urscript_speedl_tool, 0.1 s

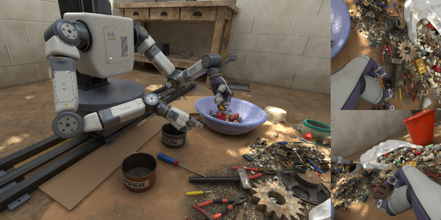R 159 358 647, 82 48 31, 40 -9 -91, 20, tips 19 24 124, 14 73 125, 6 45 62, -10 43 56, -22 42 51. L 258 279 664, -27 54 -80, -76 -63 -17, 11, tips 14 -28 124, 15 -63 125, 6 -45 62, -10 -43 56, -22 -41 51. Base. Camera 577, 2 42 91, 100 -5 0

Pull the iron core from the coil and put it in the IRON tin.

speedl(in_tool([-0.017, -0.125, 0.033, 0.30, -0.46, -0.43]), a=5) # right
rq_move(243) # right
set_thumb([0.000, 0.000, 0.000]) # right
set_index([0.000, 0.000, 0.000]) # right
set_middle([0.000, 0.000, 0.000]) # right
set_ring([0.000, 0.000, 0.000]) # right
set_little([0.000, 0.000, 0.000]) # right
speedl(in_tool([-0.010, -0.048, -0.056, 0.27, -0.05, 0.59]), a=5) # left
rq_move(255) # left
set_thumb([0.000, 0.000, 0.000]) # left
set_index([0.000, 0.000, 0.000]) # left
set_middle([0.000, 0.000, 0.000]) # left
set_ring([0.000, 0.000, 0.000]) # left
set_little([0.000, 0.000, 0.000]) # left
set_base([0.000, 0.000, 0.00])
